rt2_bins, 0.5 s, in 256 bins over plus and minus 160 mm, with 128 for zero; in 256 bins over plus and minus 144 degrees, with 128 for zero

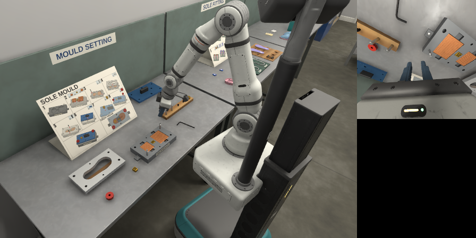R 452 161 108, 26 11 -96, -72 69 -11, 24. Base. Camera -323 750 885, 56 -52 -64, -64 -77 6

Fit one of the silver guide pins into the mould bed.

0 166 72 119 130 134 101 199 128 128 128
